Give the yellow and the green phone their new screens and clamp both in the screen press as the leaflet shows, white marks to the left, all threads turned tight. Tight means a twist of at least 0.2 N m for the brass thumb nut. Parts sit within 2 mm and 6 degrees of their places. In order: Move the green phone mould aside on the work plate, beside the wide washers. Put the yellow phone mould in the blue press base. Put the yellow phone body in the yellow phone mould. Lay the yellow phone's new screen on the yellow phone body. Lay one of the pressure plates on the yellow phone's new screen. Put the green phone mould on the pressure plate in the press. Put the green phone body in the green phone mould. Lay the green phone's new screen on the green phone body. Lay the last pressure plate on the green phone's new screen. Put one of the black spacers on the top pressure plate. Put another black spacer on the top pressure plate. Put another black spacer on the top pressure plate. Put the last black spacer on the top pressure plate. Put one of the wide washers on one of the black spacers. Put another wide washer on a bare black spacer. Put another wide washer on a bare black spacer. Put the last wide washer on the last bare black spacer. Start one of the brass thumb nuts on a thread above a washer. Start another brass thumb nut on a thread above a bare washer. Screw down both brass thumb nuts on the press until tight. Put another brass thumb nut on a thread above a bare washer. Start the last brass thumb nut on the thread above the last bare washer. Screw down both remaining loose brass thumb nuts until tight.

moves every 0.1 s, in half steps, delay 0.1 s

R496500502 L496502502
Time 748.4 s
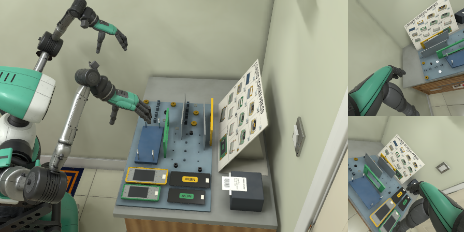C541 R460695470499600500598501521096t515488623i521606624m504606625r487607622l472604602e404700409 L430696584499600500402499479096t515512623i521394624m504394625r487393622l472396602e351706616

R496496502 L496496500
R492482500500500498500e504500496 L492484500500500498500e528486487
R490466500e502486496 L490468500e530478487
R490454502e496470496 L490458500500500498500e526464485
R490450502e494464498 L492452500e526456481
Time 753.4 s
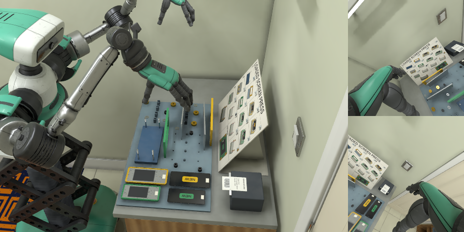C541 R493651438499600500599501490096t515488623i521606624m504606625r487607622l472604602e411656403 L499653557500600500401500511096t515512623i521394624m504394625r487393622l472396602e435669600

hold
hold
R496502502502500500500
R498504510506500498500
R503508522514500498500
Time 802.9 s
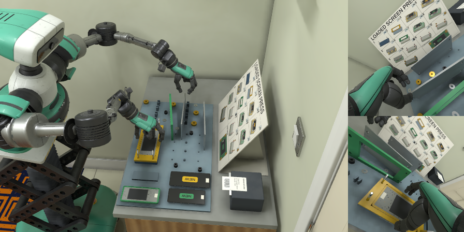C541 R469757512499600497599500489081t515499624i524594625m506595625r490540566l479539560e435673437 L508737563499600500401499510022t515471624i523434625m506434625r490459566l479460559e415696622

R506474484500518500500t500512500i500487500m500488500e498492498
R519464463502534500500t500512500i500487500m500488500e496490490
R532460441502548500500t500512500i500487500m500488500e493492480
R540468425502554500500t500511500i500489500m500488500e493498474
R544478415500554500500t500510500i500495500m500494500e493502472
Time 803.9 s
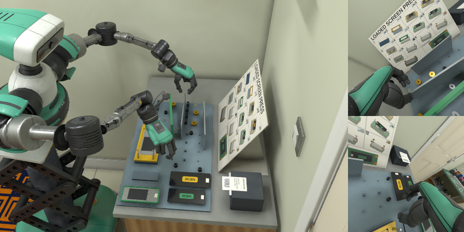C541 R490746477498600500560501420037t515521624i524572625m506573625r490540566l479539559e432671425 L508737563499600500401499510022t515471624i523434625m506434625r490459566l479460559e415696622

R546510413500550498500t500504500i500498500m500498500l500500499e506524504
R546514413500550500500t500499500i500501500m500499500r500500501l500500501e510526514
R546520413500552498500m500499500e512536518
R542532417500554498500t500499500i500501500e519546532
R538540425498554498500
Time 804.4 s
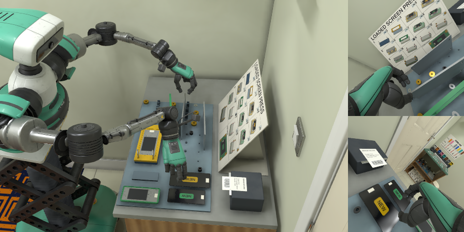C541 R502750455499600501521502402035t515522624i524572625m506571625r490540566l479539560e432675424 L508737563499600500401499510022t515471624i523434625m506434625r490459566l479460559e415696622

R525542445498544498500
R511538466500532498500
R502522486500518498500
hold
hold
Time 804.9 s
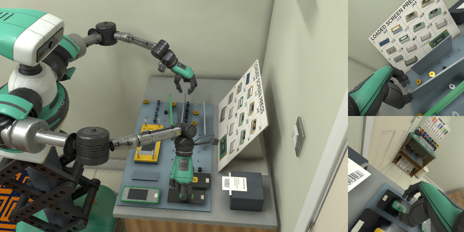C541 R507758445500600501490501400036t515522624i524572625m506571625r490540566l479539560e435684430 L508737563499600500401499510022t515471624i523434625m506434625r490459566l479460559e415696622

hold
hold
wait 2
R496510498
R496520498
R494528498
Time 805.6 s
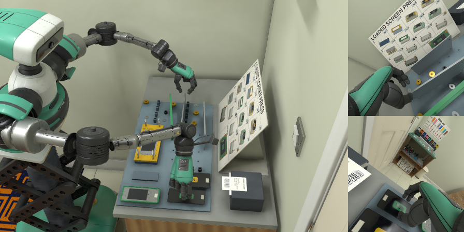C541 R507759445500600501490501400036t515522624i524572625m506571625r490540566l479539560e435685430 L508737563499600500401499510022t515471624i523434625m506434625r490459566l479460559e415696622

R494526498
R494520496
R494510494
R494506488m500501500
R494506482
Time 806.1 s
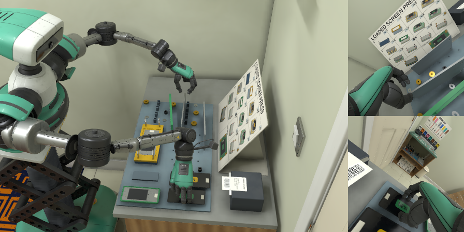C541 R507763444500600501491501400036t515521624i524571625m506571625r490540566l479539560e435687430 L508737563499600500401499510022t515471624i523434625m506434625r490459566l479460559e415696622

R494504484t500502500m500501501
R494500488
R494496494t500505500i500499500m500499500l500500499
R494492498t501509499i500496500m500496499r500500497l501500497
R494492500t500499500i500500501m500500499r500499500l501500500
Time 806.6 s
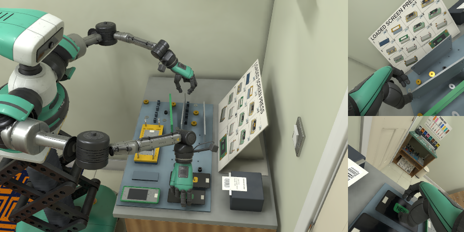C541 R507763442500600501491501400035t515522624i524572625m506572626r490540566l479539560e434687429 L508737563499600500401499510022t515471624i523434625m506434625r490459566l479460559e415696622

Rt500497500i500501500m500501500r500500501l500500501
hold
hold
R494492504
R494484512
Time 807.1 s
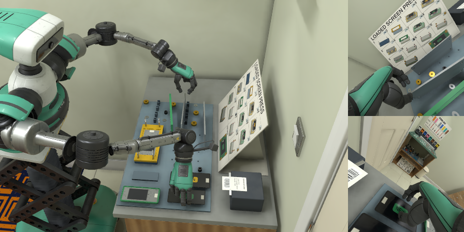C541 R507762442500600501491501400035t515522624i524572625m506572625r490540566l478539560e434687428 L508737563499600500401499510022t515471624i523434625m506434625r490459566l479460559e415696622

R496478516
R496480514
R496488508
hold
hold
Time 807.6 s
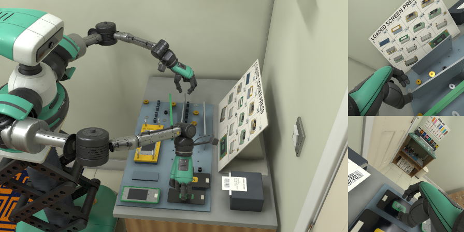C541 R507758445500600501491501400036t515521624i524572625m506572625r490540567l478539560e435685430 L508737563499600500401499510022t515471624i523434625m506434625r490459566l479460559e415696622

hold
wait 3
R494510500
R494520498e509518528
R494528498
R494526500
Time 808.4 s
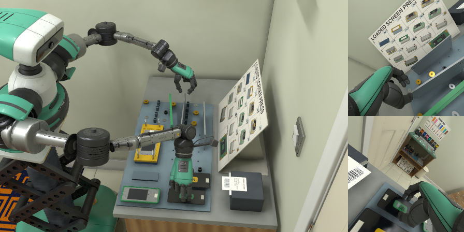C541 R507761445500600501491501400036t515521624i524572625m506572625r490540567l478539560e435685430 L508737563499600500401499510022t515471624i523434625m506434625r490459566l479460559e415696622

R492520498
R492510494
R494506488
R494506484t500501500
R494504484
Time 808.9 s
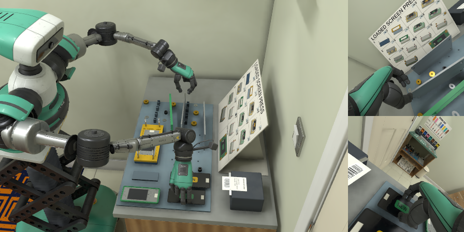C541 R507763444501600501491501400036t515520624i524571625m506571625r490540567l478539560e435687430 L508737563499600500401499510022t515471624i523434625m506434625r490459566l479460559e415696622

R494500488t500502500m500501501
R494496492
R494492496t500503500
R494492500t500501500
hold
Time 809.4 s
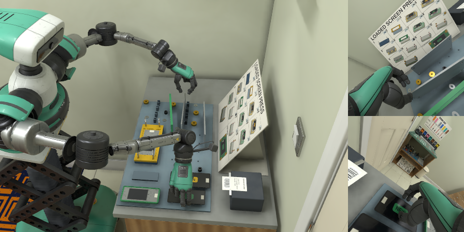C541 R507762442500600501491501400035t515523624i524571625m506572626r490540567l478539560e434686428 L508737563499600500401499510022t515471624i523434625m506434625r490459566l479460559e415696622

Rt500499500
hold
R496500502t500497500i500503500m500502499
R499494522t500492500i500508500m500508499
R501488546t500487500i500513500m500513500
R506486576t500483500i500516500m500516500
R509490594
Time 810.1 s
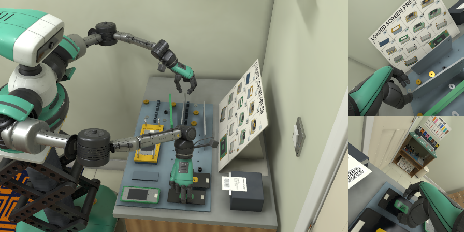C541 R508761446500600501491501400049t515515624i524579625m506579625r490540567l478539560e435686432 L508737563499600500401499510022t515471624i523434625m506434625r490459566l479460559e415696622

R508498586
R504506562
R497508530500500500500
hold
hold
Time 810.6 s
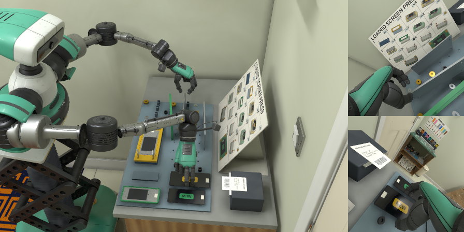C541 R511761465500600501490501400073t515502624i524590625m506590625r490540567l478539560e438691450 L508737563499600500401499510022t515471624i523434625m506434625r490459566l479460559e415696622

hold
hold
hold
hold
hold
R490506498504500500500
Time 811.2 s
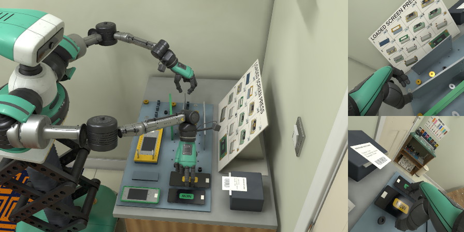C541 R511761465500600501490501400073t515502624i524590625m506590625r490540567l478539560e438691450 L508737563499600500401499510022t515471624i523434625m506434625r490459566l479460559e415696622

R490512498506500500500
R492516498
R492514500498500500500
R490510500e497532536
R490504500e497530530
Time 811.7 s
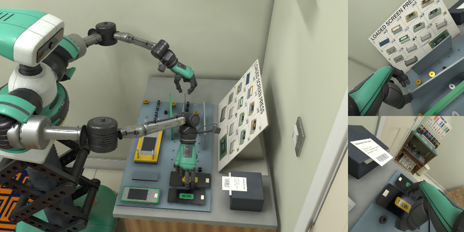C541 R511764465500600502490502400073t515502624i524590625m506590625r490540567l478539560e438692450 L508737563499600500401499510022t515471624i523434625m506434625r490459566l479460559e415696622

R490504502e497526532
R490500506e497520538
R490500506e495520536
R490500502e495518534
Re497518530
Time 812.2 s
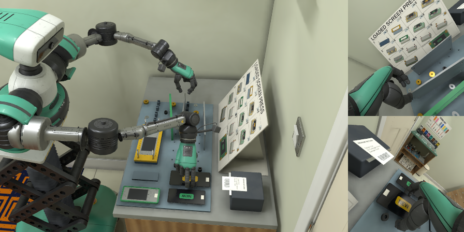C541 R511764467499600502490502400074t515502624i524591625m506591625r490540567l478539560e437696452 L508737563499600500401499510022t515471624i523434625m506434625r490459566l479460559e415696622

R490500496
hold
hold
hold
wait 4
R488504496496500498500
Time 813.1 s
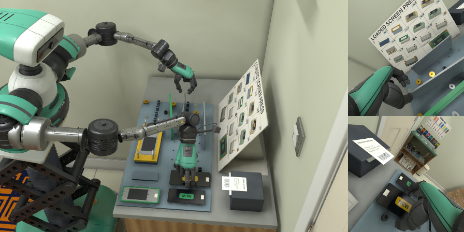C541 R511764466500600502490502400074t515502624i524591625m506591625r490540567l478539560e437696451 L508737563499600500401499510022t515471624i523434625m506434625r490459566l479460559e415696622

R488506496494500498500
R488508498498500498500e495524528
R488508496502500498500e494524518
hold
R490502498502500500500
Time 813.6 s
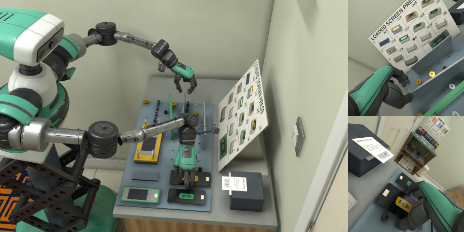C541 R511766466501600500490500400073t515502624i524591625m506590625r490540567l478539560e437699451 L508737563499600500401499510022t515471624i523434625m506434625r490459566l479460559e415696622

hold
Rm500501501
Rt500503500i500496500m500497501
Rt500505500i500494500m500495500
Rt500505500i500494500m500495500
R492502498t500505500i500494500m500495500
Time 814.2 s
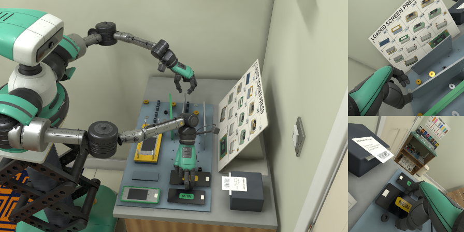C541 R511766466501600501490501400070t515505624i524588625m506590625r490540567l478539560e437699451 L508737563499600500401499510022t515471624i523434625m506434625r490459566l479460559e415696622

Rt500499500i500499500m500495500
Rm500495500
Rm500495500
Rt500501500
Rt500501500m500495500
hold
R490500502m500495500
R488488502502496498500
R488472504502490498500m500495500
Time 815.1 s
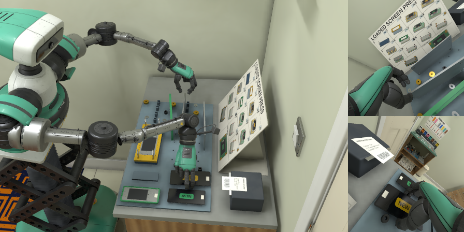C541 R511766466501600501490501400067t515505624i524586625m506587625r490540567l478539560e437699451 L508737563499600500401499510022t515471624i523434625m506434625r490459566l479460559e415696622

R480450515500476500500t500506500i500497500m500500499r500500499l501500499
R469436529500462500500t500508500i500496500m500499500r500500497l501500497
R455434545500448500500
R444440560500440500500i500497500m500495500r500500497e497466462
R434448570500438502500t500505500m500493499r500500497l500500497e497468474
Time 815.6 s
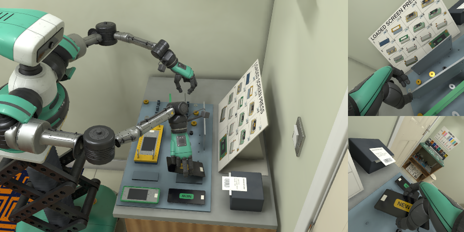C541 R506753472502600501518501402063t515507624i524582625m506587625r490540564l479539558e436692438 L508737563499600500401499510022t515471624i523434625m506434625r490459566l479460559e415696622

R430456572498438502500e498474482
R428464574498438502500t500506500i500499500r500500497l500501498e498480490
R426472578500436502500e498484494
R426478580500434502500e498486498
R426488578500434502500r500501499l500501499e500492500
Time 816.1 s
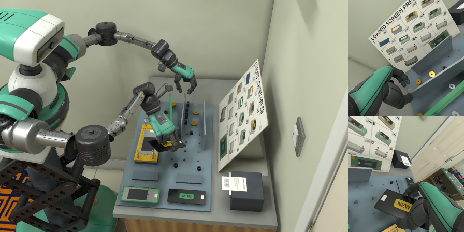C541 R488741491501600501569500427062t515507624i524581625m506586625r490540560l479540554e435684430 L508737563499600500401499510022t515471624i523434625m506434625r490459566l479460559e415696622

R430500574500432500500e500498500
R436518568500434500500e500508498
R451536551500444500500e500516496
R467556533500456502500e500526494
R482564514502476502500
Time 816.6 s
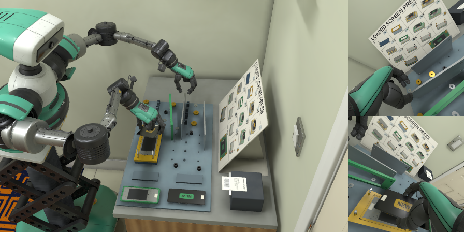C541 R471743509501600500598499478062t515507624i524580625m506586625r490541559l478541553e435683430 L508737563499600500401499510022t515471624i523434625m506434625r490459566l479460559e415696622

R494560504502492500500
R498550500
R496536500500500500500
R496520500t500507500i499498500m500495500r500501499
R498510500t500505500i499496500m500497500
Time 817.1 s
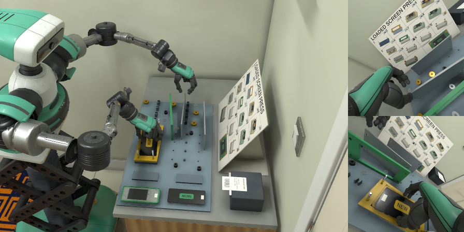C541 R469757511500600501599500489054t515512624i524580625m506581624r490541559l478541553e435690430 L508737563499600500401499510022t515471624i523434625m506434625r490459566l479460559e415696622

Rt500501500i500499500m500500501r500499505l501499504
Rt500504500i500495500m500496500r500498507l501498506
Rt500504500m500496500
Ri500496500m500495500
Rt500504500i500496500m500496500l500500501
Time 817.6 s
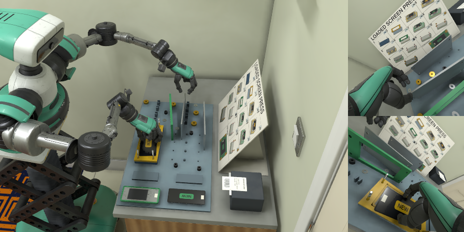C541 R469758511500600501599500489044t515517624i523575625m506577625r490540565l479539559e435690430 L508737563499600500401499510022t515471624i523434625m506434625r490459566l479460559e415696622

Rt500504500i500496500m500496500
Ri500496500m500495500
Rt500504500i500496500m500496500
Rt500504500i500496500m500496500
Rt499504500i500496500m500496500
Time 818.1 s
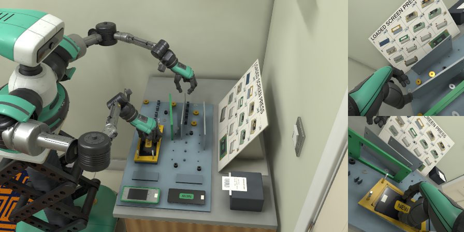C541 R469758511500600501599500489033t515522624i523569625m506570625r490540566l479539560e435690430 L508737563499600500401499510022t515471624i523434625m506434625r490459566l479460559e415696622

Rt499504500i500496500m500496500
Rt500504500i500496500m500496500
Rt500504500i500496500m500496500
Rt500505500i500496500m500496500
Rt500504500i500496500m500496500
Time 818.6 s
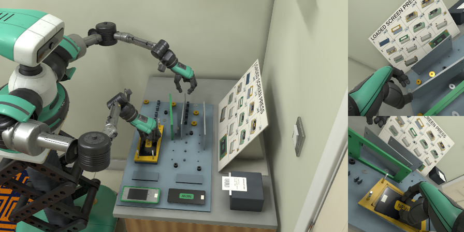C541 R469758511500600501599500489021t515528624i523563625m506564625r490540566l479539560e435690430 L508737563499600500401499510022t515471624i523434625m506434625r490459566l479460559e415696622

Rt500504500i500495500m500496500
Rt500505500i500495500m500496500
Ri500495500m500495500
Rt500505500i500495500m500495500
Rt500505500i500495500m500495500
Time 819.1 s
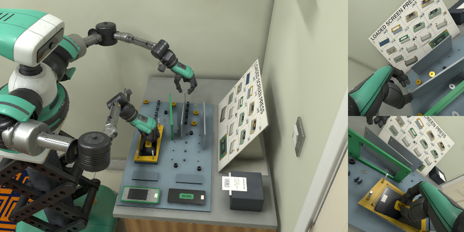C541 R469758511500600501599500489007t515535624i523556625m506558625r490540566l479539560e435690430 L508737563499600500401499510022t515471624i523434625m506434625r490459566l479460559e415696622

Rt500505500i500496500m500495500
R496500498500498500500t500495500i500508500m500507500
R494498496500494498500t500487500i500517501m500514500
R494498496498490496500t500482500i500520500m500517500
R492502494498486496500t500483500i500516500m500516500
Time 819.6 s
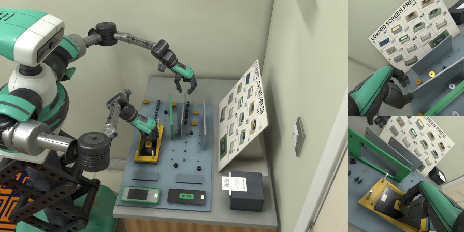C541 R469758511501600501600499491010t515534625i524559626m506560625r490540566l479539560e435690429 L508737563499600500401499510022t515471624i523434625m506434625r490459566l479460559e415696622

R492506496498488498500i500509499
R494510498500492498500
R496512500
R498508498500500500500
R498508498500504500500
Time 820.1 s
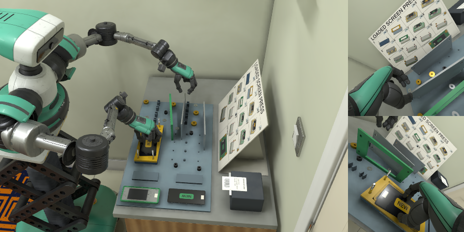C541 R468758510503600500600497500043t515518624i524575625m506576625r490540566l479539560e434690427 L508737563499600500401499510022t515471624i523434625m506434625r490459566l479460559e415696622

R500508500500506500500
R500508504500508500500
R500508506498510500500
R500508506498512500500t501501500
R500508506500514498500
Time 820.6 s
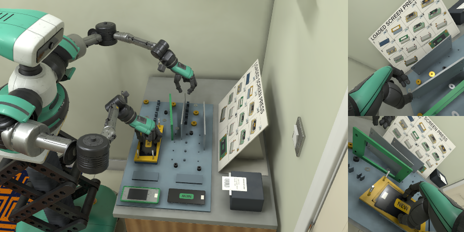C541 R469759511502600500600498494044t513517624i524575625m506576625r490540566l479539560e434691429 L508737563499600500401499510022t515471624i523434625m506434625r490459566l479460559e415696622

R500506506500512498500t502502500
R500506506500512500500i500501500
R500504504t503502500
R498504502500504500500
R498500502t503501500
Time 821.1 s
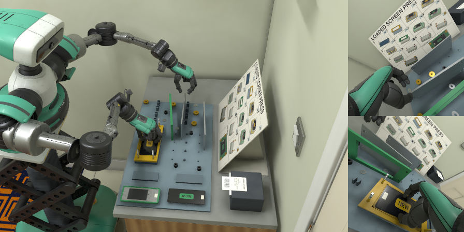C541 R469759512502600499599498485044t514517624i524576625m506576625r490540566l479539560e435692432 L508737563499600500401499510022t515471624i523434625m506434625r490459566l479460559e415696622

R498494502t502501500
R498486500t501500500e500490502
R498482500t499500500
R496486500
R496496500
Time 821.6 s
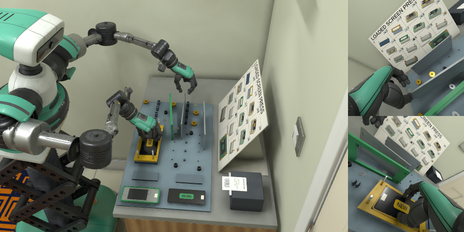C541 R470756512503600499599497484043t516518624i524576625m506576625r490540566l479539560e436690433 L508737563499600500401499510022t515471624i523434625m506434625r490459566l479460559e415696622

Rt499499500
hold
hold
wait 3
R496504498500494498500
R496508496500488498500
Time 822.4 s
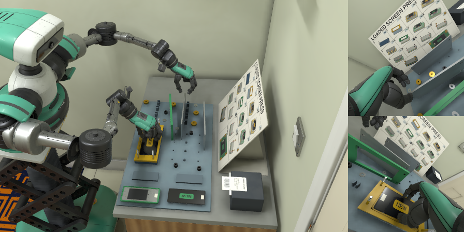C541 R470756512503600499599497485043t515518624i524576625m506576625r490540566l479539560e435690432 L508737563499600500401499510022t515471624i523434625m506434625r490459566l479460559e415696622

R498514496500488498500
R498518496498490498500
R498516498500494498500
R498510500500498498500
hold
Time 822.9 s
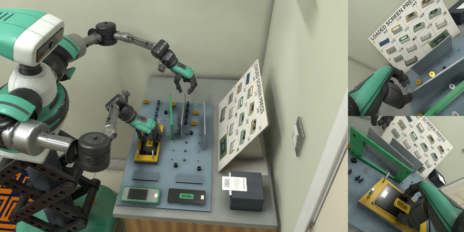C541 R470759512505600499600495493044t515517624i524576625m506576625r490540566l479539560e435691430 L508737563499600500401499510022t515471624i523434625m506434625r490459566l479460559e415696622

R496508500
R496508500500504500500
R494508500500508500500
R492508500500510500500t501500500
R490508500500510500500
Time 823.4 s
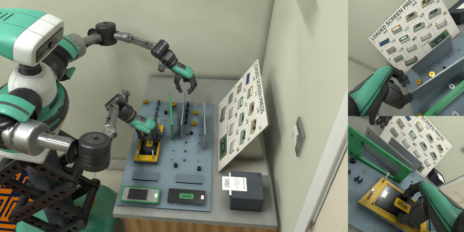C541 R469759512504600499599496489042t514519624i524576625m506576625r490540566l479539560e435691431 L508737563499600500401499510022t515471624i523434625m506434625r490459566l479460559e415696622

R492508500500510500500
R494504500
R494504500500504500500
R494502500t501498501
R496494502
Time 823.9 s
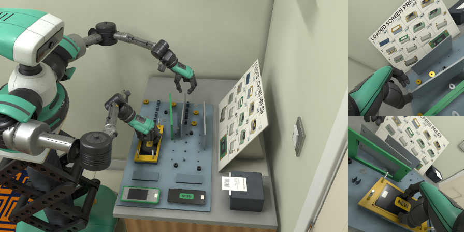C541 R468759512505600499599495484042t515519624i524576625m506576625r490540566l479539560e435692432 L508737563499600500401499510022t515471624i523434625m506434625r490459566l479460559e415696622

R496488502i500499501
R496484500t500498500i500499500e502488502
R496484500t499500500e502488500
hold
R498496500
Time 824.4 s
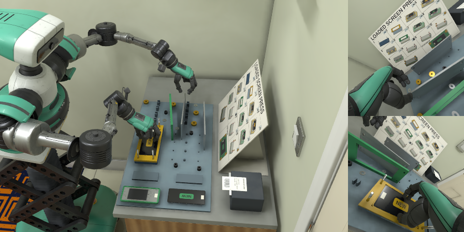C541 R468756512504600499599496483044t515517625i524575625m506576625r490540566l479539560e436690432 L508737563499600500401499510022t515471624i523434625m506434625r490459566l479460559e415696622

Ri500501500
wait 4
R500506500500494498500
R502512500500488498500
R502516500500488500500
R502518500500490500500
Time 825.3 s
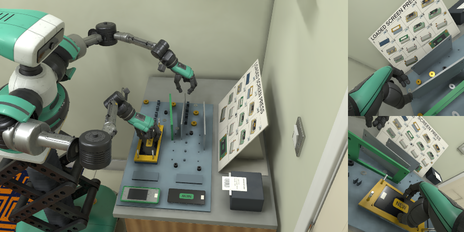C541 R469757512505600499599495488044t515517625i524576625m506576625r490540566l479539560e435690431 L508737563499600500401499510022t515471624i523434625m506434625r490459566l479460559e415696622

R502516500
R498512500
hold
hold
R496508498500506500500 L498502500
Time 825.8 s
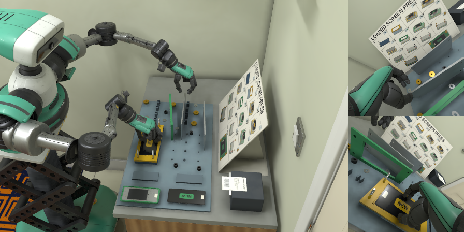C541 R469759512505600500600495492044t514518625i524576625m506576625r490540566l479539560e435691430 L508737563499600500401499510022t515471624i523434625m506434625r490459566l479460559e415696622

R494508498500512498500t501501499
R492508498500512498500
R494508500500510500500
Rt502499500
R496504500t502498501
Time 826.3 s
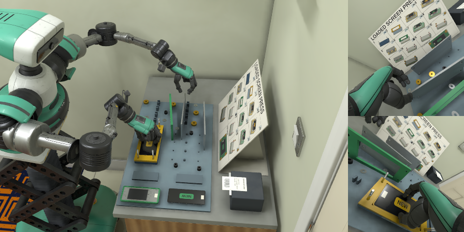C541 R469759511505600500599495485042t514519623i524576625m506576625r490540566l479539560e435692432 L508737563499600500401499510022t515471624i523434625m506434625r490459566l479460559e415696622

R496498500
R496490502
R498484502
R498484500t499500500
R496490500
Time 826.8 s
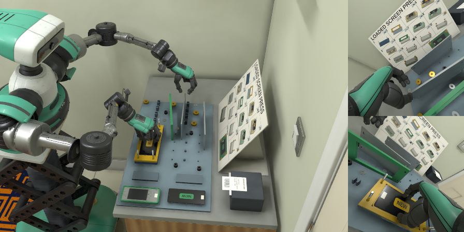C541 R469757512505600499599495484044t516517624i524576625m506576625r490540566l479539560e435692432 L508737563499600500401499510022t515471624i523434625m506434625r490459566l479460559e415696622

hold
hold
R498502500
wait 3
R500506500500494500500
R502510500500488500500
